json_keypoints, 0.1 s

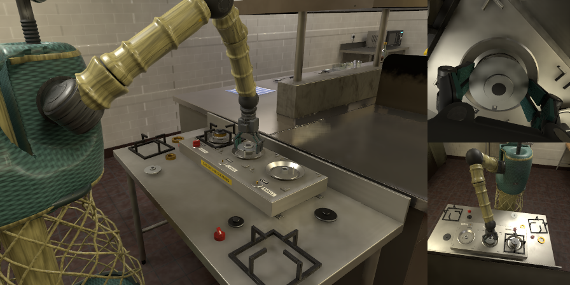R 757 -275 925, 1 0 -100, 26 -97 1, 98. Base. Camera -172 -1105 1475, 60 70 -38, 75 -66 -3
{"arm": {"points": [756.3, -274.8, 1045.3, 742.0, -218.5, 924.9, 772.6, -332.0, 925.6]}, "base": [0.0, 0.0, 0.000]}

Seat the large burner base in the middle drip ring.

{"arm": {"points": [756.2, -274.2, 1039.9, 743.2, -222.8, 919.5, 771.2, -326.7, 920.2]}}
